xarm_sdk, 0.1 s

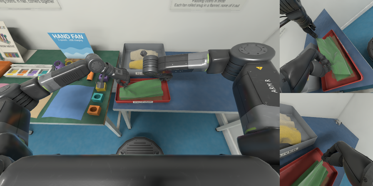R 494 -132 900, 15 0 -99, 44 -90 7, 0, tips 15 47 124, 25 48 125, 6 48 125, -11 43 56, -22 42 51. L 458 95 884, 14 0 -99, -13 99 -2, 0, tips 15 -39 124, 23 -49 125, 6 -47 125, -10 -43 56, -22 -42 51. Base. Head 0 55. Camera 83 1 1374, 54 0 -84, 0 -100 0
right.set_servo_cartesian([494.1, -131.9, 900.1, 176.2, -7.5, 26.7])
right.set_gripper_position(0)
right.move_thumb(15.1, 46.8, 124.4)
right.move_index(24.6, 48.1, 125.0)
right.move_middle(6.3, 47.8, 125.1)
right.move_ring(-10.5, 43.1, 56.1)
right.move_little(-22.1, 41.7, 50.8)
left.set_servo_cartesian([458.4, 95.1, 883.8, -178.8, 8.1, -172.3])
left.set_gripper_position(0)
left.move_thumb(15.2, -38.6, 124.1)
left.move_index(23.4, -49.5, 125.3)
left.move_middle(6.3, -47.1, 125.4)
left.move_ring(-9.6, -42.6, 56.1)
left.move_little(-21.7, -41.8, 51.3)
base.move(0.0, 0.0, 0.0)
head.move(0.1, 55.0)

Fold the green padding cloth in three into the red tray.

right.set_servo_cartesian([482.5, -133.0, 907.4, 175.5, -9.5, 25.3])
right.move_thumb(20.0, 82.0, 105.2)
right.move_index(17.6, 30.8, 116.2)
right.move_middle(3.8, 31.8, 115.2)
right.move_ring(-10.7, 43.4, 56.0)
right.move_little(-21.5, 41.1, 51.5)
left.set_servo_cartesian([447.5, 94.8, 889.8, -178.5, 10.1, -172.3])
left.move_thumb(19.8, -72.5, 105.8)
left.move_index(18.5, -32.5, 116.7)
left.move_middle(3.6, -29.9, 113.9)
left.move_ring(-9.7, -42.8, 55.9)
left.move_little(-21.1, -41.1, 51.8)
base.move(0.0, -0.2, 0.0)
head.move(0.0, 54.8)
